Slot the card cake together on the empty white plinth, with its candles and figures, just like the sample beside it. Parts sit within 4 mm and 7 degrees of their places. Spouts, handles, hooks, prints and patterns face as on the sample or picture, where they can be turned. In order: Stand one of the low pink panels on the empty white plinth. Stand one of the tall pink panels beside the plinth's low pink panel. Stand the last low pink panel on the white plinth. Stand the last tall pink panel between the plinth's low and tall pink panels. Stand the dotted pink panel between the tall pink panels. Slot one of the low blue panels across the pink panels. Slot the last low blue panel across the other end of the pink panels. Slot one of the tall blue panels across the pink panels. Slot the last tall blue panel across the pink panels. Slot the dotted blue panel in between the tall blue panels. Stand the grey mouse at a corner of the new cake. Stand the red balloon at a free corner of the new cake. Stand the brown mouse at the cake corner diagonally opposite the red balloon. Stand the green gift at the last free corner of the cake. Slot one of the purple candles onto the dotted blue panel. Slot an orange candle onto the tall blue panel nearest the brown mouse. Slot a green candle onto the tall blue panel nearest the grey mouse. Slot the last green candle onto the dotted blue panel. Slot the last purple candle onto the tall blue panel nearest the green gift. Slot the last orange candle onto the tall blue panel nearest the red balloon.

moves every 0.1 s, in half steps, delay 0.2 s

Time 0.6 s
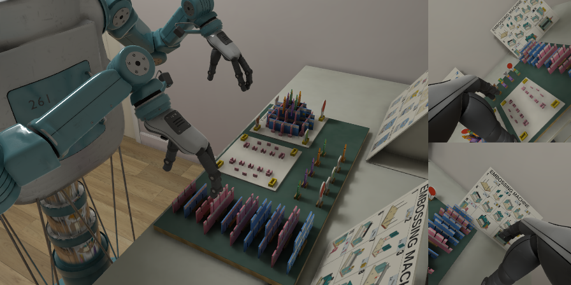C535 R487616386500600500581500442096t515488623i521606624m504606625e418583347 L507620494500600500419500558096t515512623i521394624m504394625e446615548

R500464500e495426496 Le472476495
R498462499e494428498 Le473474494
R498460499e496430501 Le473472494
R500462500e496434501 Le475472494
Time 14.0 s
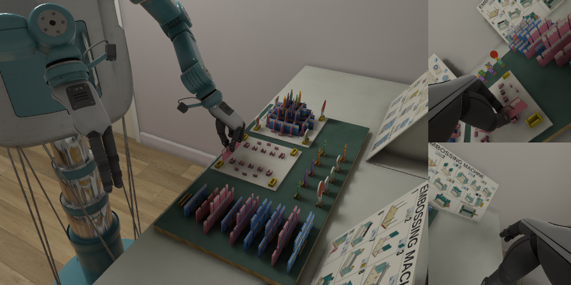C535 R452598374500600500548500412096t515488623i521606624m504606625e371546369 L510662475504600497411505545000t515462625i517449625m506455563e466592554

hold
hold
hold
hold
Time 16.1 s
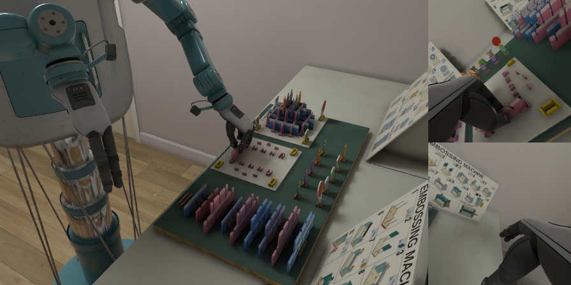C535 R452598374500600500548500412096t515488623i521606624m504606625e371546369 L515668480500600500410500543000t515462625i517449625m506455563e470591554

L500502500
hold
Lt501495499i500501500
Lt501500500i500499500
Lt500501500
Lt500502500i500499500
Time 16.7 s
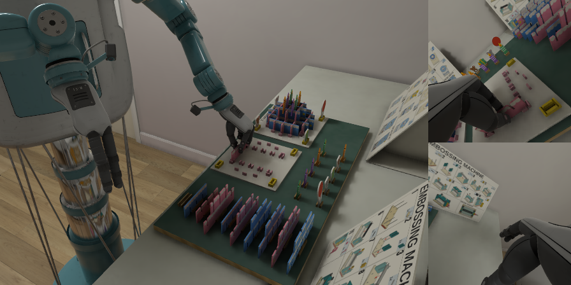C535 R452598374500600500548500412096t515488623i521606624m504606625e371546369 L515668480500600500410500543000t516462625i517449625m506455563e470591554

Lt500502500i499497501
Lt500502499i499495501
Lt500505499i498485502m500501504
Li498489501m500502507
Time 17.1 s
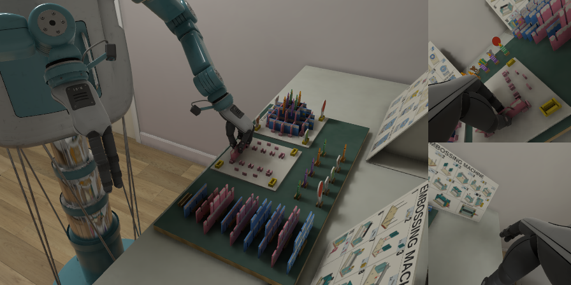C535 R452598374500600500548500412096t515488623i521606624m504606625e371546369 L515668480500600500410500543000t515466625i517450625m506455563e470591554

Lt500501500i499491501m500502507
Lt500498500i499495499m500500507
Lt500496500
Li500500498m500499504
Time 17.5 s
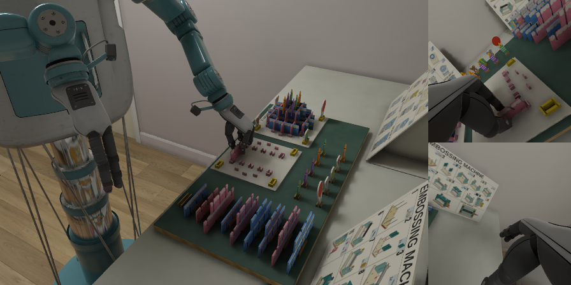C535 R452598374500600500548500412096t515488623i521606624m504606625e371546369 L515669480500600500410500543005t515470624i516442627m506457569e470591554

Lt500498500i500501499m500500502
hold
L500492500t500499500
L500478500
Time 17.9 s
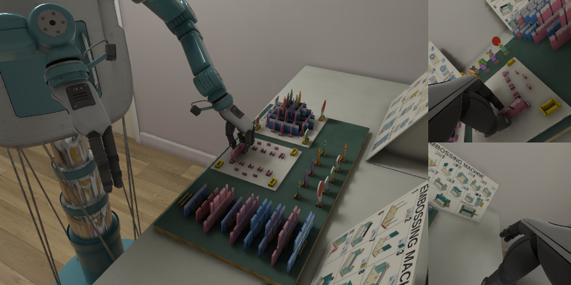C535 R452598374500600500548500412096t515488623i521606624m504606625e371546369 L515669480500600500410500543003t515466624i516440626m506456574e470591554

L500458500
L500442500
L499444491
L495462477
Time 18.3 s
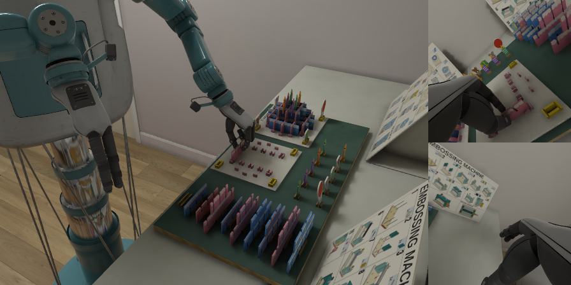C535 R452598374500600500548500412096t515488623i521606624m504606625e371546369 L515664480500600500410500543001t515465624i516441626m506456574e471588555

L488478450500502500500e526518477
L481486421500504500500
L477490401500506500500
L473492393
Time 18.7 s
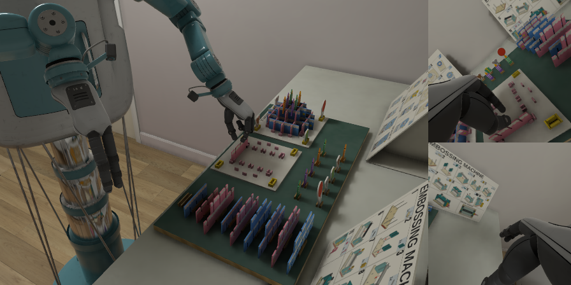C535 R452598374500600500548500412096t515488623i521606624m504606625e371546369 L514656475500600500410500543001t515465624i516441626m506456574e474587555

L471492390500504500500
L473492391500504500500
L473494391500506500500
L471494390499506502500
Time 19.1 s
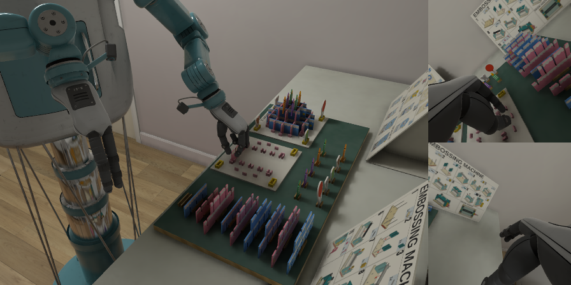C535 R452598374500600500548500412096t515488623i521606624m504606625e371546369 L508654454500600500411500546001t515465624i516441626m506456574e479601539

L473496391499506502500
L474496395500504500500
L477498411498504499500e496522413
L484502436e498510441
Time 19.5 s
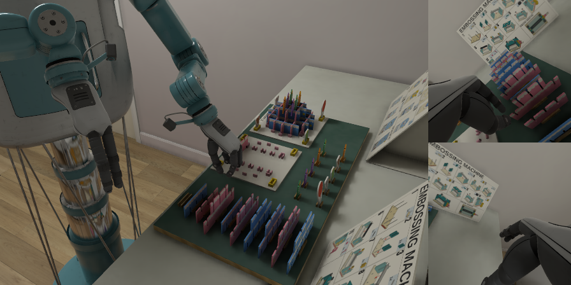C535 R452598374500600500548500412096t515488623i521606624m504606625e371546369 L503653432499600500413499549001t515465624i516441626m506456574e479612517

L492504466500502500500
hold
L499502497
hold
